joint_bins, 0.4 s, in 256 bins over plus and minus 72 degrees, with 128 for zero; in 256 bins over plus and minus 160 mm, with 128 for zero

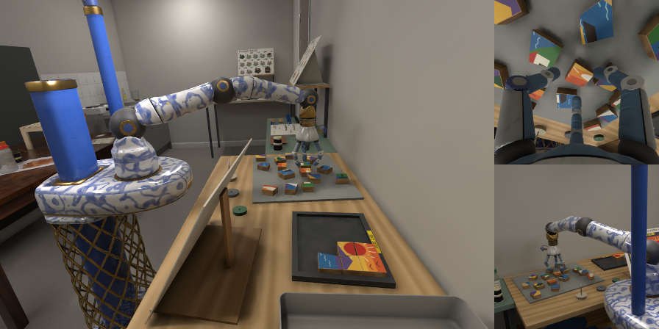R joints -27 71 -28 38 27 76 97, 670 205 69, -1 0 -100, 4 -100 0, 59, tips 0 -37 147, 33 19 147, -33 19 146. Torso joints 590. Base. Camera 530 -818 448, -10 93 -35, 99 8 -6

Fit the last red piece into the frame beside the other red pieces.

127 128 129 137 129 118 125 93 128 133 128 125 126 128 132 126 128 128 128 128 128
